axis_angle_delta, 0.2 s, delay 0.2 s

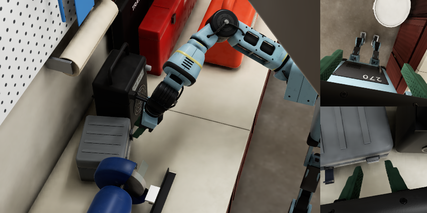R 317 -758 117, 12 -46 -88, -97 -25 0, 42. L 298 -12 369, 0 0 -100, 0 -100 0, 110. Camera 1367 -294 1533, -62 -22 -75, -33 94 -1

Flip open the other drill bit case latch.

right position: -0.1 -1.1 -1.0; rotation: -0.13 0.08 -0.99 0.5; gripper: 3.4
left position: 0.1 0.0 0.0
